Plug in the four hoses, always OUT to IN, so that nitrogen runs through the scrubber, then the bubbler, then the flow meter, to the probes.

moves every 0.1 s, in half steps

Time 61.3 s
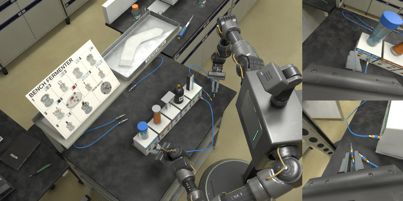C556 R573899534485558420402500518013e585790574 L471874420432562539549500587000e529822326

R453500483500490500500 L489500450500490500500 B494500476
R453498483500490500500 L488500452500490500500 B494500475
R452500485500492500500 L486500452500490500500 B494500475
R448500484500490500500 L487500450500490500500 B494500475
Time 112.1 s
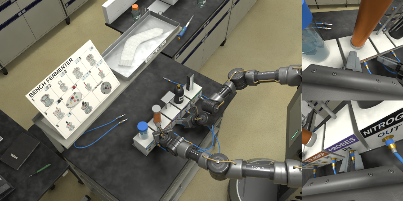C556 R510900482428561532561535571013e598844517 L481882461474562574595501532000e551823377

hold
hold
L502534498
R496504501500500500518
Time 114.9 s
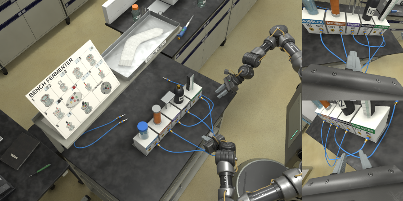C556 R574877515430567476487522597038e667819577 L544870437456561566583500556000e556827329

R558486534504478499500 L524500493498498500500
R540490523502484498500
R522496513500490500500
L500502500
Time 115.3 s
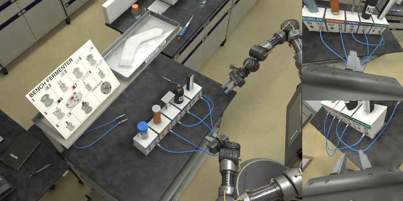C556 R584875520433568469476520595038e679813579 L547869436455562565582501557000e555825330

hold
hold
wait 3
R502498498
R504496499
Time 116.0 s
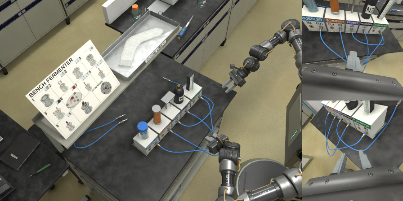C556 R584875520433568468475520595038e679813579 L548870436455562565582500557000e555825330

R504496499
hold
hold
hold
B500500503
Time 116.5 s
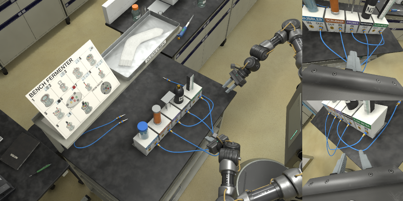C556 R584874520433568468475520595038e680812579 L547870436455562565582500557000e555825330

B500500511
B500500523
R498500498 B500500536
L499500496 B500500548
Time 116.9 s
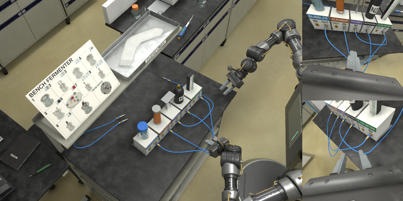C556 R579874515435567464470520593038e671812579 L547870429451562562579501561000e560825324

R497498497 B500500558
B500500566
L500500498 B500500573
R500500498 B500500577
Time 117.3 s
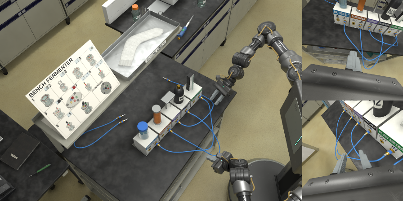C556 R562874495443568453453520586038e641812575 L547870405441562552566500575000e579825303

B499500580
B499500581
B500500579
B500500576
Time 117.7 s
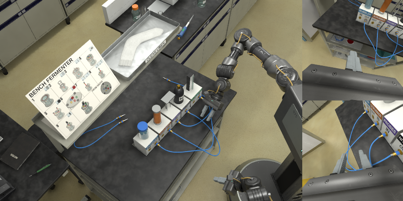C556 R547874467455568441435520573038e605812563 L553870375430562537547500588000e608825284

B500500571
B499500563
B500500554
B500500544
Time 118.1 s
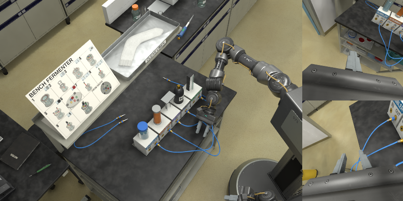C556 R540874442467568434422520559038e579812547 L563870353425562523530500595000e634825274

L500498502 B500500533
R500500502 L497500503 B499500520
R501500504 B501500508
B508500501
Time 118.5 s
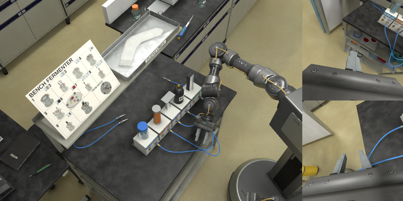C556 R539874433472568432418520554038e571812540 L568870345423562518523500597000e644825272

B520500499
B533500499
B545500498
R493504496 B555500498
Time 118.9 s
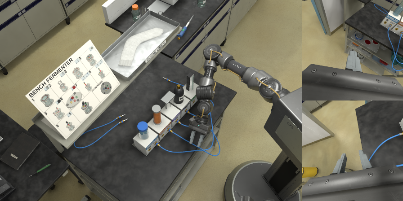C556 R528874427472567432418520554038e560812534 L557869340423562518523501597000e633825266

B562500499
B565500499
B565500500
B563500500
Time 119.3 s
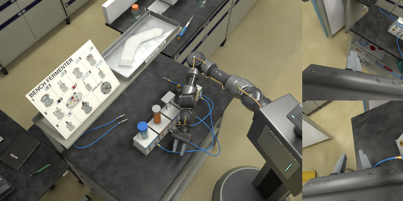C556 R504874415472568432418520554038e536812523 L533870328423562518523500597000e609825254

B558500501
B550500501
B539500501
B526500500
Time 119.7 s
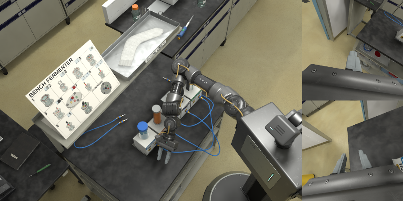C556 R484875405472568432418520554038e517812513 L513870318424562518523500597000e591825245

B512500500
B503500497
B499500490
B499500479
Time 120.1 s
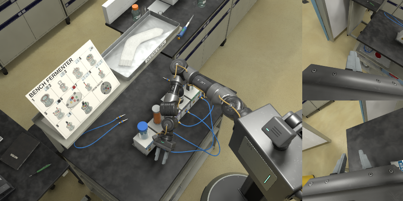C556 R483874406471568432419520555038e516812513 L511869318424562519524500597000e586825244

R498502502 L498500502 B500500468
L495502503 B500500458
L497500503 B500500449
R503498503 B500500441
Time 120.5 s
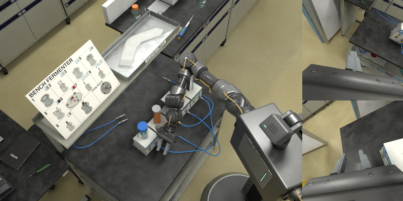C556 R485875422464568436426520564038e531812524 L503870332426562528535500594000e569826249

R503498503 B500500434
B500500427
R500500502 L500500502 B500500423
B501500420
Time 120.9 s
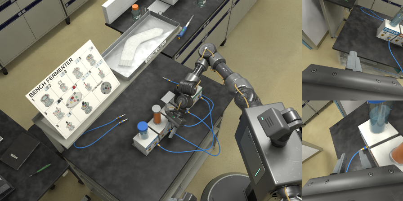C556 R495874449451568445440520578038e561812540 L494870357433562542554500584000e541825262

B500500417
B500500415
B500500416
B500500417
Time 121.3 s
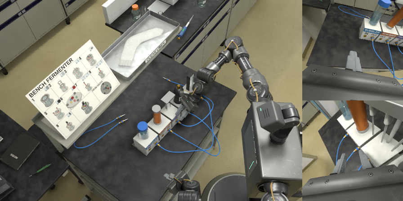C556 R513874477439567458461520590038e599812549 L490870388445562557572500569000e513825285

B500500420
B500500425
B501500431
B500500438
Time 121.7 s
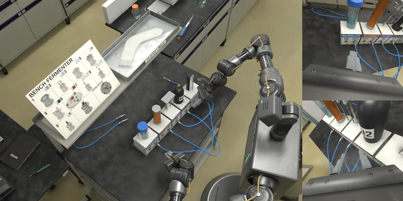C556 R535874498432567472481520596038e634812550 L493870417459562567586500551000e493825311

B500500446
R498500498 B500500454
B500500463
L498500498 B500500473
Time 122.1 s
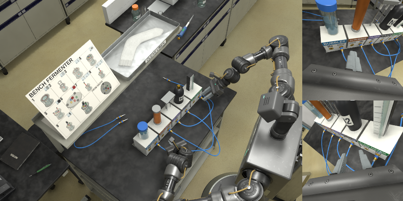C556 R551874509428567482495520598038e656812546 L498870434469562572592501539000e483825329

B500500484
R497500497 L499500496
hold
L498500498
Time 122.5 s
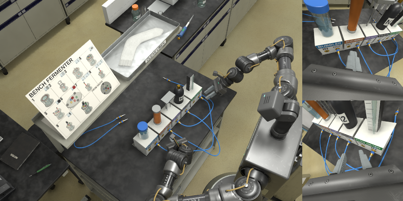C556 R554875510428567484498520598038e661812545 L499870437471562573593501536000e481825333

hold
hold
R502500502
R502502511502498498500
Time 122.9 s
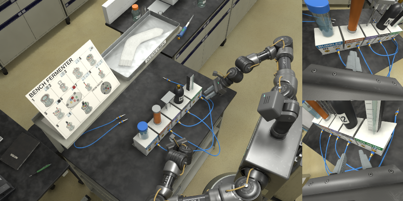C556 R554874510428568484498520598038e660812545 L499870437471562573593500536000e481825332

R503506523507496497500
R506510545512494494500
R510516564514490493500
R510520582516488491500
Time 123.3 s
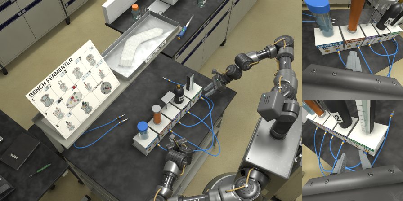C556 R555876519431571486494514599038e661811545 L499870437471562573593500536000e481825332

R509524594518490492500
R501526603518492494500
R491528601515494497500
R474530597510498500500
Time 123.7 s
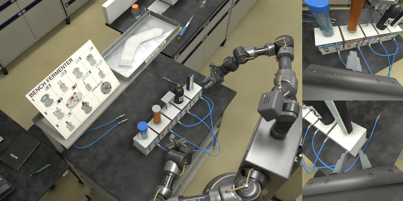C556 R555882539435575490487502599038e660811546 L499870437471562573593500536000e481825332

R459530591508504502500
R440528581505506503500
R427526569503508507500
R413526558502512509500e423534505
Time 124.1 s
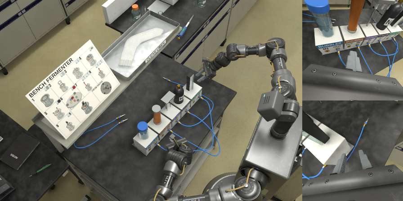C556 R544888556432574494490499599038e649817547 L499870437471562573593501536000e481825332

R406526552500514508500e413532503
R399522545500514508500
R398522540500514510500
R396520534500514510500
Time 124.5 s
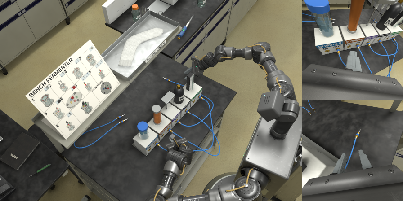C556 R524893566428569500499499600038e631824546 L499870437471562573593500536000e481825332

R399518530500514508500
R408514524500514508500
R424514517501512506500
R446510512499510506500
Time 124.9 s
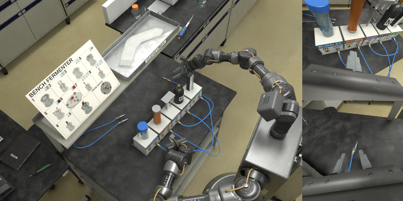C556 R506897571425566506508500600038e613830542 L499870437471562573593500536000e481825333

R463504508
R483502504
hold
hold
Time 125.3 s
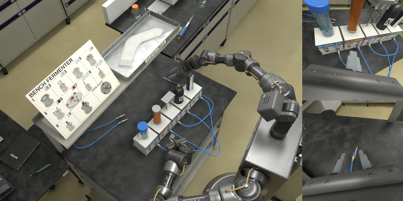C556 R501898572424564507510500600038e607832540 L499870437471562573593500536000e481825332

hold
R494510501
R488524499
R482540498502500500500
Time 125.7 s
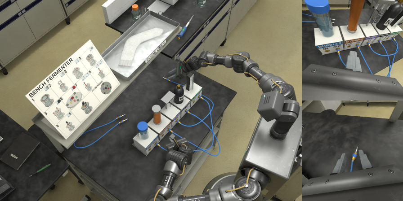C556 R500901572424564507510500599038e605833539 L499870437471562573593500536000e481825332

R480546499
R484546498
R490536500
R496526499
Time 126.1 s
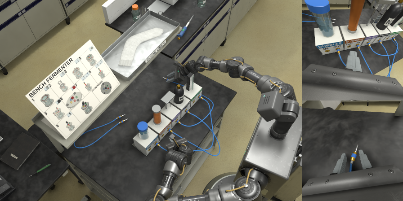C556 R497909572424564508510500600038e598838534 L499870437471562573593500536000e481825332

R498516500
hold
hold
R500500500500500500462
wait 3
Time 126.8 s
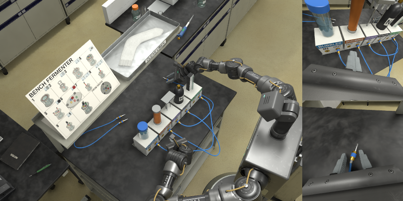C556 R497911572424564508510499600038e596839532 L499870437471562573593500536000e481825332

hold
hold
hold
hold
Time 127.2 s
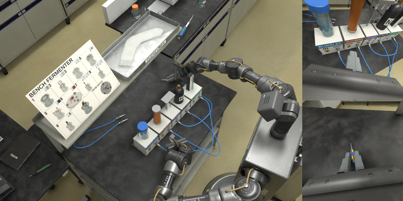C556 R497911572424564508510499599013e596839532 L499870437471562573593500536000e481825332

L500500502
R500492498 L501500513
R504482499 L506500526500502500500
R518470502498504502500 L509502549500504500500
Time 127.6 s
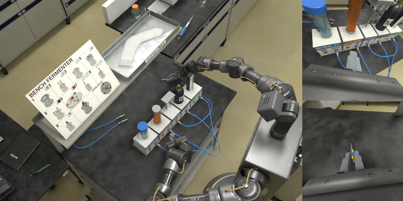C556 R497908572424564508510500599013e598838534 L499870440472562573593500536000e481826335

R536464504495506503500 L513504569500506500500
R559462501493508505500 L518504590498506498500
R580462498490512506500 L521504603
R600470492490516506500 L524506610498502500500
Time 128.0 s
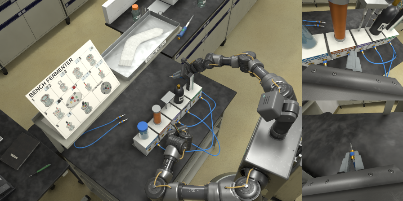C556 R510901572423562511518505598013e615835541 L503871459475563574595499533000e482827352

R611478489492520506500 L522508608498502500500
R616482479494524507500 L518510603498502500500
R613484473496524507500 L512516591498500500500e530500585
R609488461499524506500 L508524572
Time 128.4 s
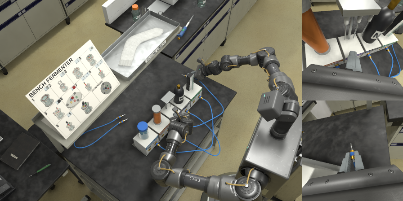C556 R534897568423559522534509593013e642831544 L506874480476564573595500532000e488828372

R607490455499526504500 L502530556500498500500
R601492445499526504500 L498534534
R595490436499526504500 L496536519
R583492425497524503500 L496534507
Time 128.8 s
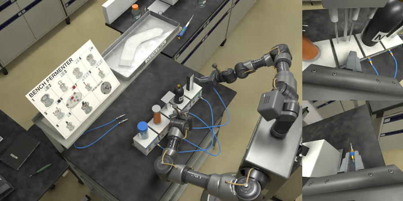C556 R554895556427558536551511585013e660825543 L506881487475564573595500532000e491831379

R571494414495524503500 L497530503
R551498403491520504500 L498524500
R532500395488518506500 L498526500
R507500391486514507500e487564485 L498530498
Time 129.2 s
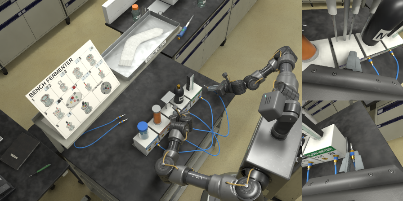C556 R565894536431558543562519576013e666827540 L506882488475562574595499533000e492833378

R487502388484510509500e472588477 L497534497
R465504392479504510500
R451506399479502510500
R443510417481500510500
